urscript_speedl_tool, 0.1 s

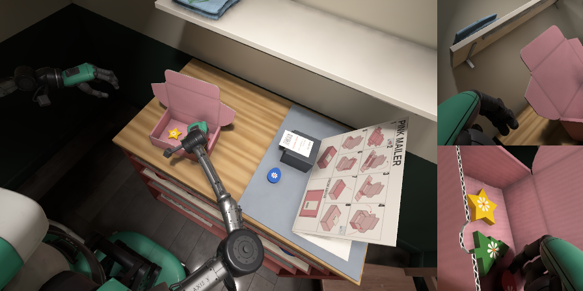R -27 770 463, 31 94 12, -34 -1 94, 35, tips 15 12 124, 15 78 125, 6 45 63, -10 43 56, -22 42 51. L -347 596 556, 49 85 21, -74 53 -42, 36, tips 15 -21 124, 24 -72 125, 6 -73 125, -10 -40 66, -21 -39 60. Base. Camera 1640, 5 87 50, 100 -6 0

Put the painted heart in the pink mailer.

speedl(in_tool([0.000, 0.000, 0.000, 0.00, 0.00, 0.00]), a=5) # right
rq_move(162) # right
set_thumb([0.001, -0.023, 0.001]) # right
set_index([0.001, 0.021, 0.001]) # right
set_middle([0.000, 0.000, 0.000]) # right
set_ring([0.000, 0.000, 0.000]) # right
set_little([0.000, 0.000, 0.000]) # right
speedl(in_tool([0.004, -0.078, 0.019, 0.02, 0.54, -0.92]), a=5) # left
rq_move(158) # left
set_thumb([0.000, 0.000, 0.000]) # left
set_index([0.000, 0.000, 0.000]) # left
set_middle([0.000, 0.000, 0.000]) # left
set_ring([0.000, 0.000, 0.000]) # left
set_little([0.000, 0.000, 0.000]) # left
set_base([0.000, 0.000, 0.00])
